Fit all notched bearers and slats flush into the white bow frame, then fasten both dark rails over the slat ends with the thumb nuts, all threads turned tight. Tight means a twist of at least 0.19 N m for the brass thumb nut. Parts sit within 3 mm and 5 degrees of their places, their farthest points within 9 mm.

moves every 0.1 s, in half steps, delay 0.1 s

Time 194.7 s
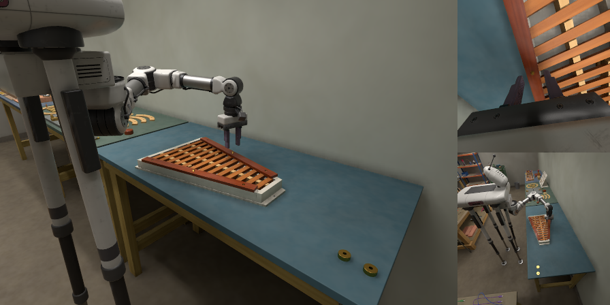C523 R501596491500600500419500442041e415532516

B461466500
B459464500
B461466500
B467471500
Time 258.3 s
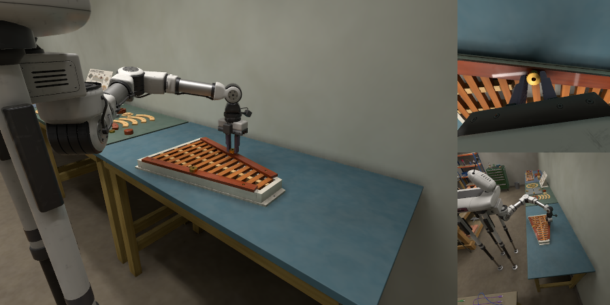C523 R501602496500600500569500428026e413531487

R502500501500618500500
R502500501500618500500e498524504
R502500501500620500500
R502500501500620500500
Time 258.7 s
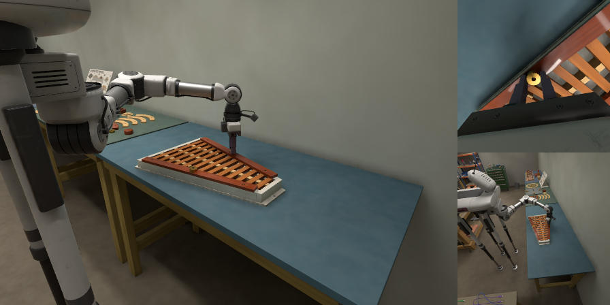C523 R501602496500600500492500400026e412535487

R502500501500618500500
R502500501500618500500
R502500501500618500500
R503500499500618500500
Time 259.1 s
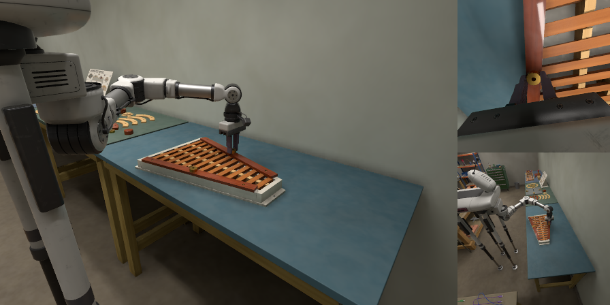C523 R502603496500600500421500439026e412537488

R501500498500618500500
R501500498500618500500
R500500500499618502500
R500500500499618502500
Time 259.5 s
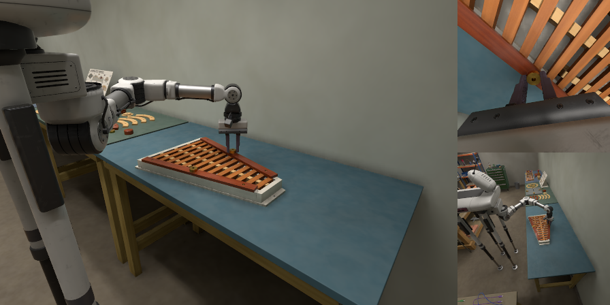C523 R502603496500600499402500517026e412539488

R500500500500620500500
R500500500500620500500
R500500500500618500500
R500500500500610500510
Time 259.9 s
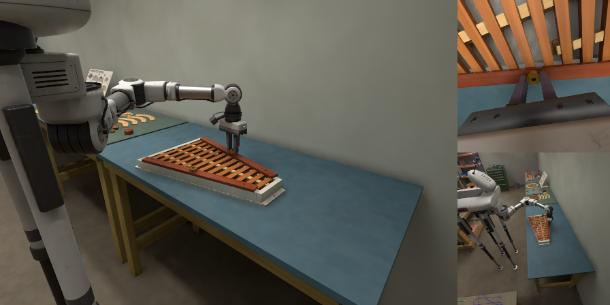C523 R502603496500600499447500585026e412540488

R500500500500572500509
hold
hold
R500500500500500500500
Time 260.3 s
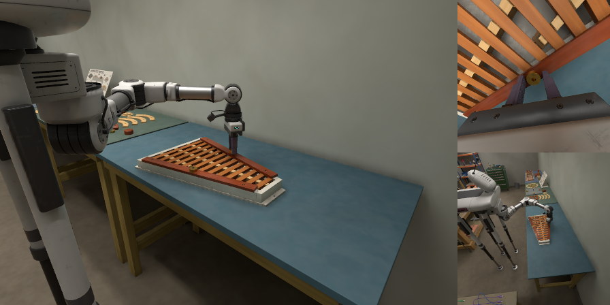C523 R502603496500600499477501597035e412541488

hold
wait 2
R500500500500454500500
R500500500500406500500
R498500499500384500500
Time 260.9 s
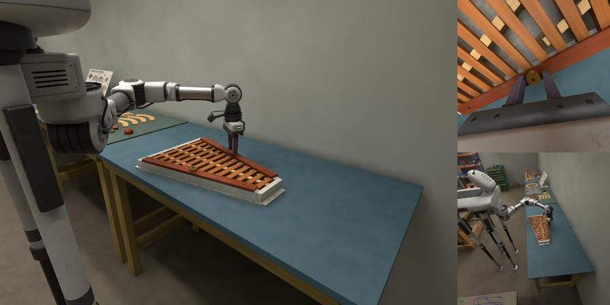C523 R502603496500600499448500586035e412540488

R498500499500382500500
R500500500500382500500
R500502500500382500500e500498500
R500500500500382500500
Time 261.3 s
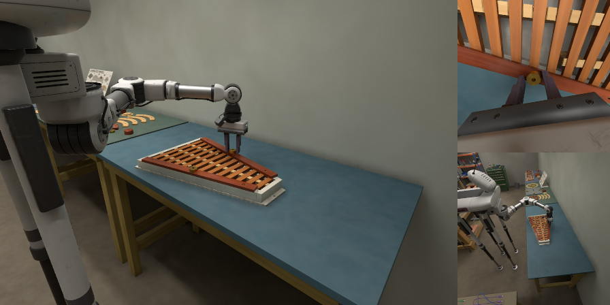C523 R502603496500600500402500519035e412539488

R500500500500382500500
R500500500500382500500
R500500500500382500500
R500500500500382500500
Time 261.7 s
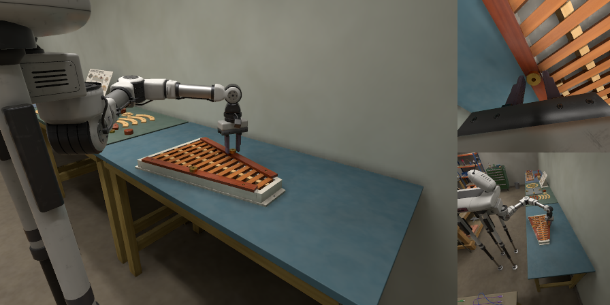C523 R502603496500600500420499440035e412537487

R500500500500382500500
R500500500500382500500
R502500501500382500500
R500500500500382500500
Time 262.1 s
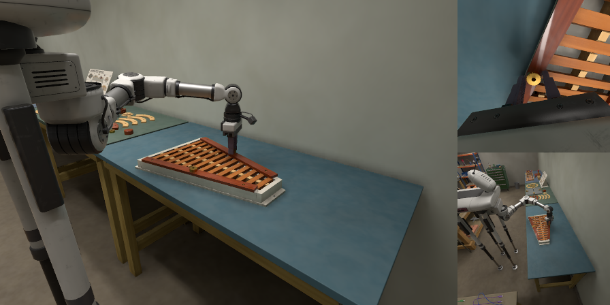C523 R502603496499600499491499400035e413534487

R501500498500382500500e503494499
R500500500500380500500
R500500500500380500500
R500500500502382501500
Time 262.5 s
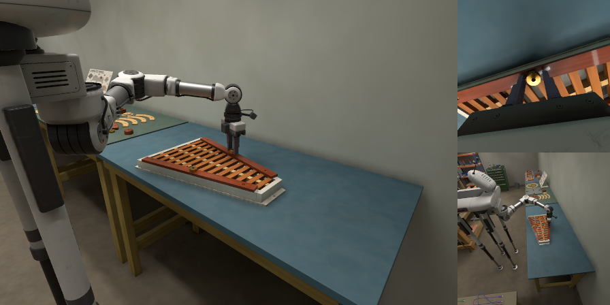C523 R502603496500600499568500427035e413532487

R501498498502382501500
R500500500500382500500
R500500500500382500500
R500500500500382500500
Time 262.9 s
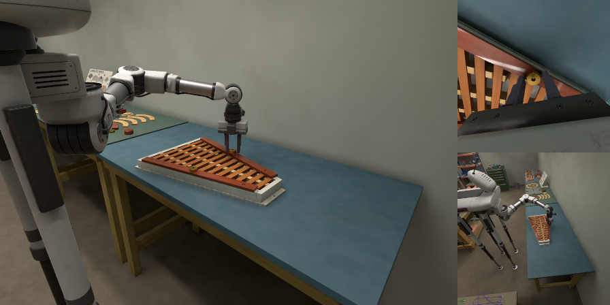C523 R502603496499600499600501501035e414529486

R500500500500382500500
R499500502500382500500e502484496
R500498500500382500500
R500500500502382501500
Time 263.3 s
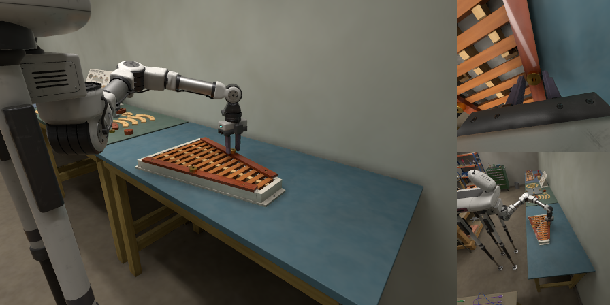C523 R502603496500600499566501575035e414525485

R500500500502390501500
R500500500500428500500
hold
hold
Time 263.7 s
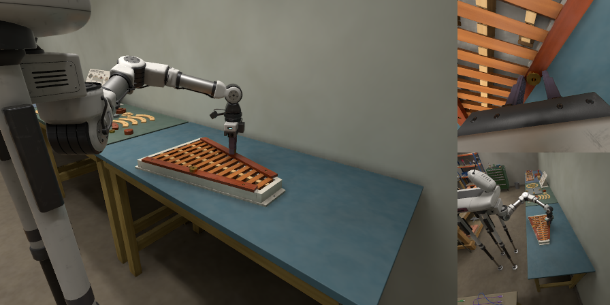C523 R502603496499600499519501598035e415522484

R501500498500500500465
hold
hold
hold
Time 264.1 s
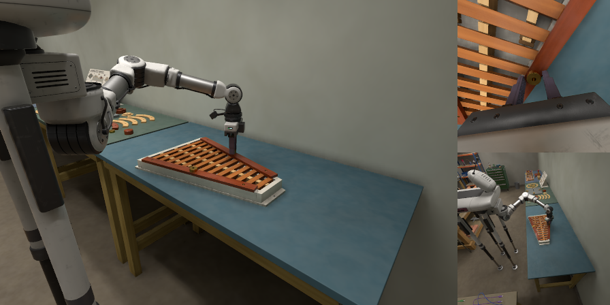C523 R502603496499600500519501598033e415522484

hold
R500500500
hold
hold
R500500500500546500500
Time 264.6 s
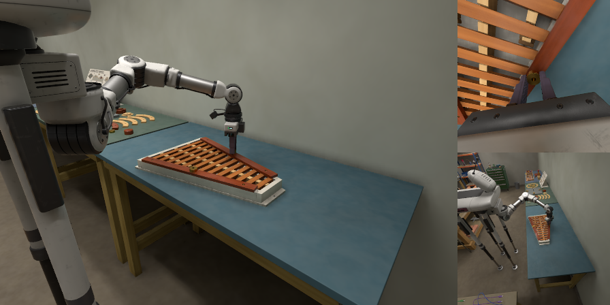C523 R502603496499600500519501598025e415522484

R500500500500592500500
R500500500500616500500e492528508
R500500500500618500500
R500500500500618500500
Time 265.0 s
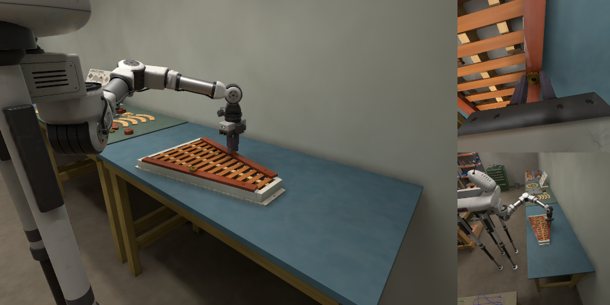C523 R502603496499600500579501561025e414526486

R500500500500618500500
R500500500500618500500
R500500500500618500500
R500500500499618502500
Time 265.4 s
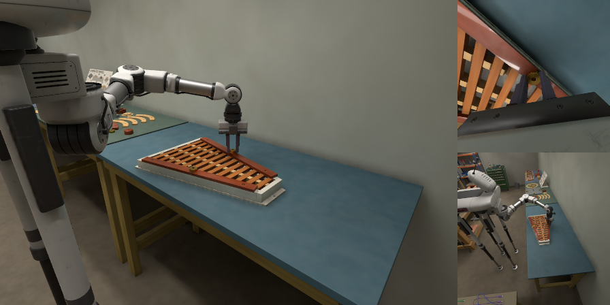C523 R502603496500600500598500482025e413530486

R502500501499620502500
R502500501500620500500
R502500501500618500500
R502500501500618500500
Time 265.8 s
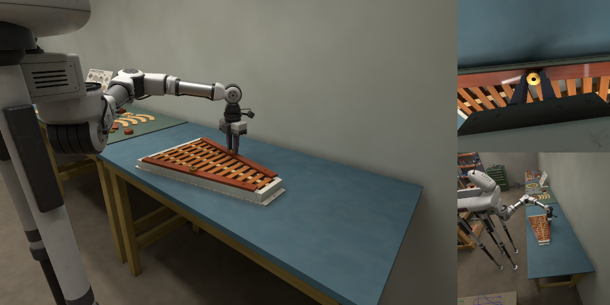C523 R501603496499600500552500415025e413533487

R502500501500618500500
R502500501500618500500
R502500501500618500500
R502500501500618500500
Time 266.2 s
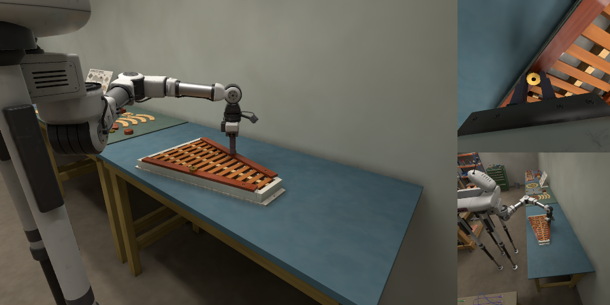C523 R501603496499600500472500404025e412535487

R502500501500618500500
R501502498500618500500
R501502498500618500500
R501502498499618502500
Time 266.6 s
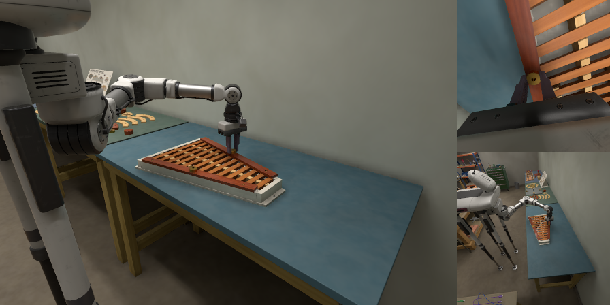C523 R502603496500600500410500456025e412537487

R501502498499620502500
R501502498499620502500
R500502500499618502500
R500502500499618502500
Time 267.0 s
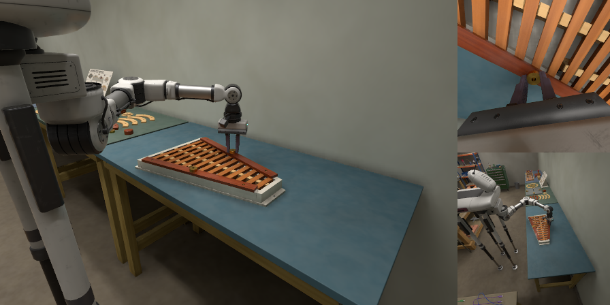C523 R502603496500600500407500538025e412539488

R500502500499618502500
R500502500500618500500
R498502499500610500510
R498502499500572500500
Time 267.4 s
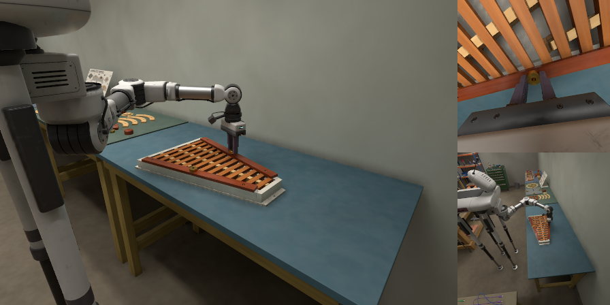C523 R502603496500600499464501593025e412540488

R498502499499530502500
hold
hold
hold
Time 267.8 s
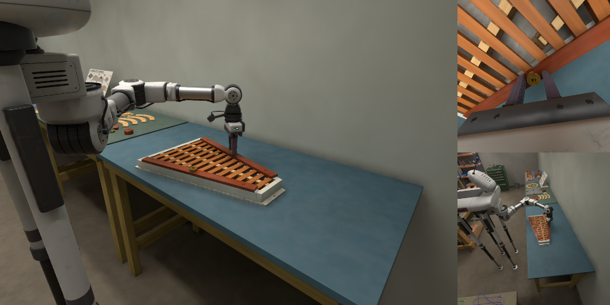C523 R502603496499600499477501597035e412541488

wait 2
R502498501500454500500
R502498501502406501500e500502500
R500500500502384501500
R500502500501382498500
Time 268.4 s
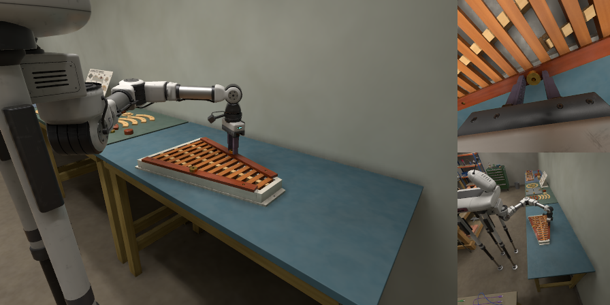C523 R502603496499600500440500580035e413541488

R500500500501382498500
R500500500500382500500
R500500500500382500500
R500500500500382500500
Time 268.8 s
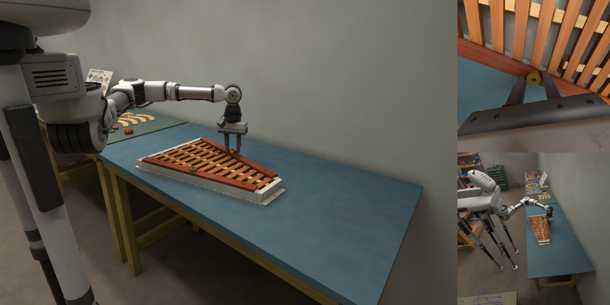C523 R502603496499600500400499509035e412539488

R500500500500382500500
R500500500500382500500
R500500500500382500500
R500500500500382500500
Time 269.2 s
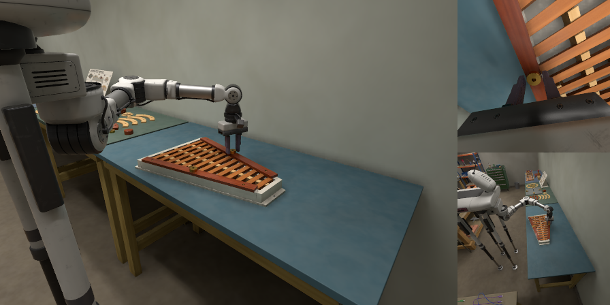C523 R502603496499600499426499432035e413537487

R500500500500382500500
R500500500500382500500
R500500500500380500500
R500498500502380501500
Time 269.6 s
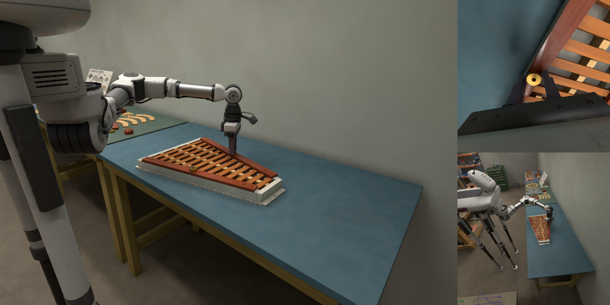C523 R502603496499600499501499400035e413535487

R500500500502382501500
R501500498501382498500e503492499
R500500500501382498500
R500500500500382500500
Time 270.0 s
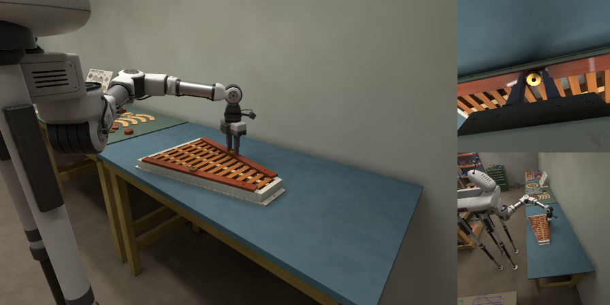C523 R502603496500600499575500434035e413532487

R500500500500382500500
R501500498500382500500
R500498500500382500500
R500500500500382500500
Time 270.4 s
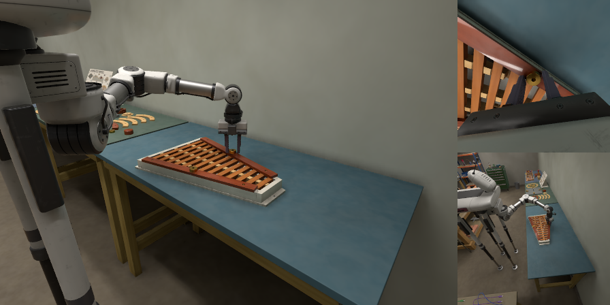C523 R502603496500600500599501512035e414528486

R500500500500382500500
R500500500500382500500e503486497
R500500500500382500500
R500500500500390500500
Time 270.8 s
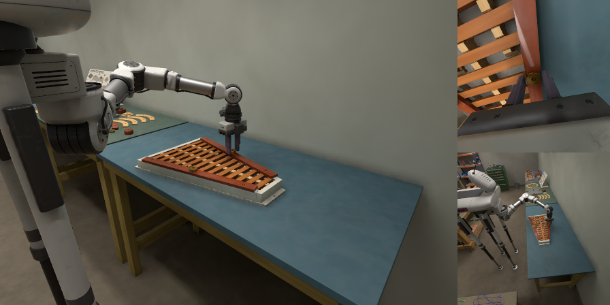C523 R502603496500600499558501581035e414525485

R500500500500428500500
R500500500500470500500
hold
R500500500500500500465
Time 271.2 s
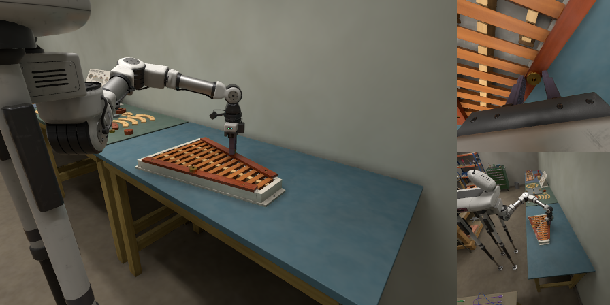C523 R502603496500600499519501598035e415523485

R500500500
hold
hold
hold
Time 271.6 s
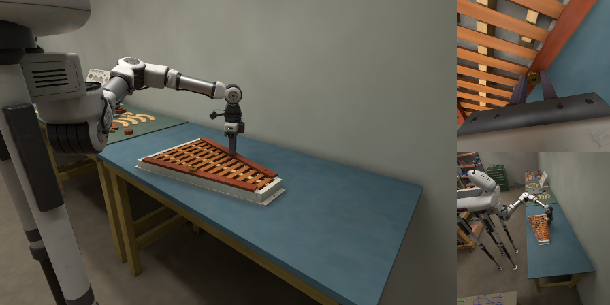C523 R502603496500600499519501598026e415523485

hold
R500500500500546500500
R500500500500594500500
R500500500500618500500
R500500500500618500500
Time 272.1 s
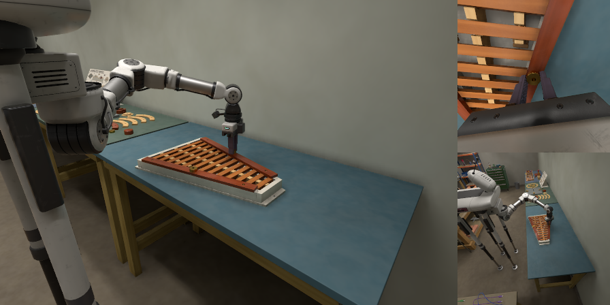C523 R502603496500600499557501582026e414526485

R500500500500618500500
R500500500500618500500
R500500500500618500500
R500500500500618500500
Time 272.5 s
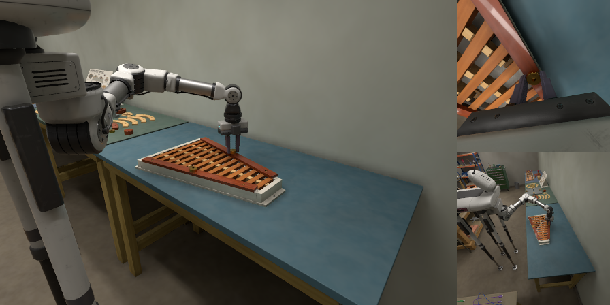C523 R502603496500600499599500513026e413529486

R500500500500618500500
R502500501500618500500
R502500501500618500500
R502500501500618500500e497520503
